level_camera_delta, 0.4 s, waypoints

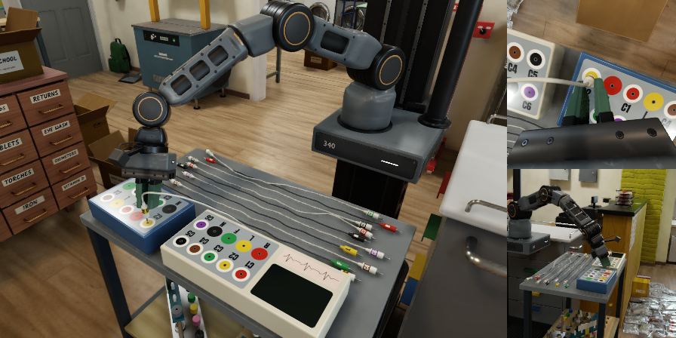R -217 436 568, -7 89 -46, -99 -2 12, 11. Base. Camera 1372, 0 53 85, 100 -1 0

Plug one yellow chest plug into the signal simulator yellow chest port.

R500508500500500500497 B500500500
